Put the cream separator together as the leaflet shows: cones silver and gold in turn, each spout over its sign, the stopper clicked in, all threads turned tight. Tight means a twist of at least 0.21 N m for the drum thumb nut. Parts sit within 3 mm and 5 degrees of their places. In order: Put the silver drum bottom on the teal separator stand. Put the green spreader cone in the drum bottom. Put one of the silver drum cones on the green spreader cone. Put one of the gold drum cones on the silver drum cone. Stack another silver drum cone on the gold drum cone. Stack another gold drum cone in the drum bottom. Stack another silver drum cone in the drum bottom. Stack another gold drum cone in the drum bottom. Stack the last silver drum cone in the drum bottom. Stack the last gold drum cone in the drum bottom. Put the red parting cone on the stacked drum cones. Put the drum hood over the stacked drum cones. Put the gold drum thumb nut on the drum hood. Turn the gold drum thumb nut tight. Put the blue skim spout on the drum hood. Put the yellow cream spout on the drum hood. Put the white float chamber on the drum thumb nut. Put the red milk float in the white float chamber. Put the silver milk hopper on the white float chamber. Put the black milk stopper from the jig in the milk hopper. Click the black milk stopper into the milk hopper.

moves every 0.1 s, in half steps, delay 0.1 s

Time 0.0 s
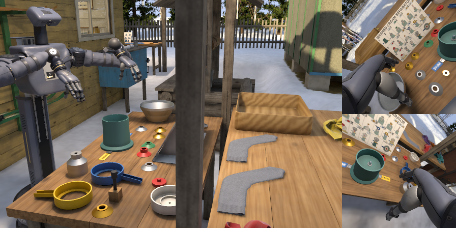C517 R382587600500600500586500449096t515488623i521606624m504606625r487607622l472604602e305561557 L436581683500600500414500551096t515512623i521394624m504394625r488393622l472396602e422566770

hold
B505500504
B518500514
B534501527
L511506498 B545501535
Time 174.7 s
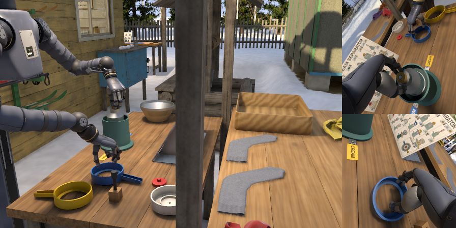C517 R432636528500600501580499560054t515512625i524581625m507581625r490540566l479539560e363562455 L427600612499600500427499569030t515475624i524429626m506430625r490460565l478461559e357567686

L503498499501398498500t500496500i500500499m500505500
L503500499501412498500t500500499i500501500m500501500
L500500500501436498500t501495499i500503500m500501499r500500499l501500499
L498500499500464500500t501490497i499506499m500502498r500500497l501500497
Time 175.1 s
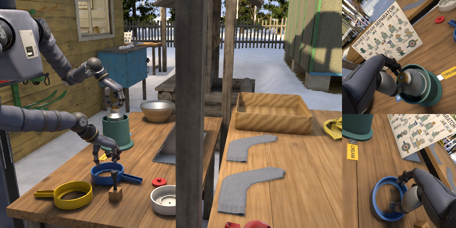C517 R432636528500600501580499560054t515512625i524581625m507581625r490540566l479539560e363562455 L428600612500600499401501512027t514474624i524430625m506432625r490460566l479461559e353578674

L500500500502494501500t502488497i499507498m500504498
L500500500502520501500r500500497l501500497
L502500501500550500500r500500497l501500498
L500500500500574500500i499507499l500500498
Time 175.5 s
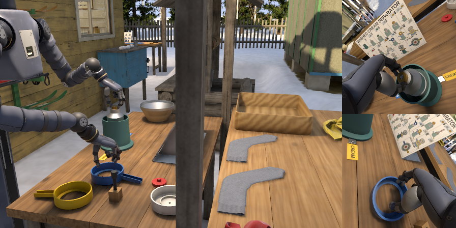C517 R432636528500600501580499560054t515512625i524581625m507581625r490540566l479539560e363562455 L428600612500600500403500524024t515472624i524431625m506434624r490460562l479461556e354576677

L500500500500594500500t501489498r500500497l500500498
L500500500500606500500t500490498l500500498e533438554
L500500500499610502500r500500497l500499498
L498500499497608501500
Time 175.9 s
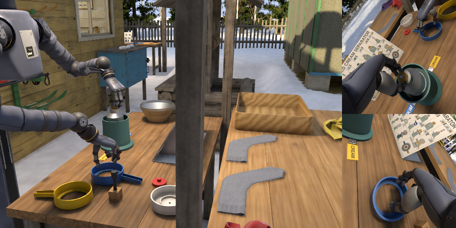C517 R432636528500600501580499560054t515512625i524581625m507581625r490540566l479539560e363562455 L428600612500600501454499589024t515471624i524431625m506434624r491460558l479460553e361563688

L498500499497598501500
L498500499500588500500t501492498i500506499r500499499l500499499
L498500499500566500500t501497500i500502500m500501500l500500499
L497500501500540500500t500501500i500499500m500499500r500500501l500500501
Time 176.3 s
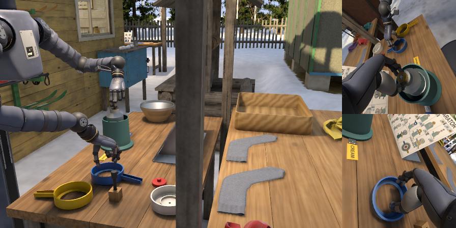C517 R433636528500600501580499560054t515512625i524581625m507581625r490540566l479539560e363562455 L428600612500600500505500600025t515472624i524430626m506434624r491459557l479459552e372560685

L497500501500510500500t500502500i500498500m500498500l500501501
L497500501500482500500t500503500i500497500m500497500
L499500502500452500500t500504500i500496500m500496500
L499500502500428500500t500506500i500498500m500494501r500500502l500500502
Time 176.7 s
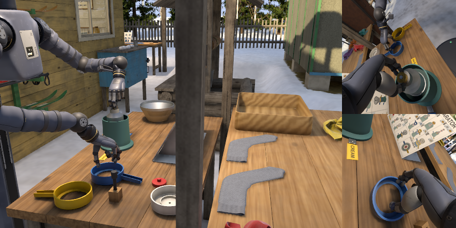C517 R432636528500600501580499560054t515512625i524581625m507581625r490540566l479539560e363562455 L428600612500600500488500599033t514476624i524427626m506429624r491460559l478460553e370560686

L500500500500410500500m500494501l501501504e440516517
L498498499500400500500t501497500i500504500m500501501r499500507l501501506e434544491
L499498497500392500500i500506499m500504500
L499500497501390498500i500506500m500505500e454566451
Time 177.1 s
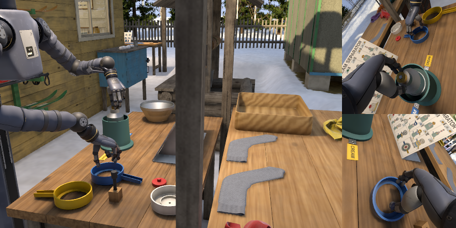C517 R432636528500600501580499560054t515512625i524581625m507581625r490540566l479539560e363562455 L428600612499600500430499572032t515476624i524429626m506428625r490460565l479461559e357567686

L501498498501396498500t500496500i500506500m500505500
L502498501500408500500t500499500i500499500m500505500
L502498501501432498500t500501500m500505500
L500500500503456499500m500505500
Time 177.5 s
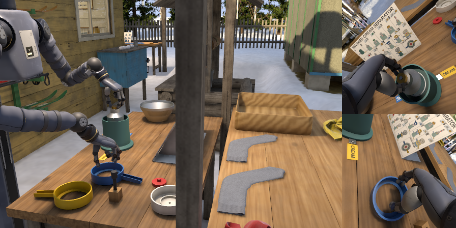C517 R432636528500600501580499560054t515512625i524581625m507581625r490540566l479539560e363562455 L428600612500600499401501510028t515475624i524430625m506434626r490460566l479461559e352579672

L500500500502478501500t501495499i499504499m500501499
Lt501489498i499507499m500501499r500500498l500499498
Lt501492499i500505500m500500499r500500497l501500497
Lt501492499i500504500m500502499
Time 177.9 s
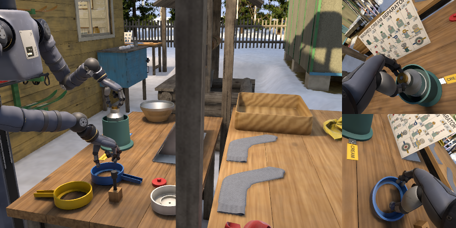C517 R432636528500600501580499560054t515512625i524581625m507581625r490540566l479539560e363562455 L428600612500600499400500504026t515473624i524432625m506434625r490460564l479461558e353581669

Lt501491498i499505499m500504499r500500497l501500497
L500502500500508500500r500500497
L500502500500522500500i499506499m500503499l500500498
L500502500500546500500r500499497l500500498
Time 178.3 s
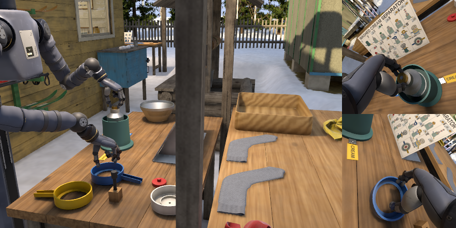C517 R432636528500600501580499560054t515512625i524581625m507581625r490540566l479539560e363562455 L428600612500600500401500511025t515473624i523432626m506434625r490460561l479461555e353580671

L500502500500570500500
L499502502500582500500t500490497m500503499r500499497l500499498
L499502502500582500500t500491498
L500500500497566501500t500496499i500503499m500501499r500500499l501500500
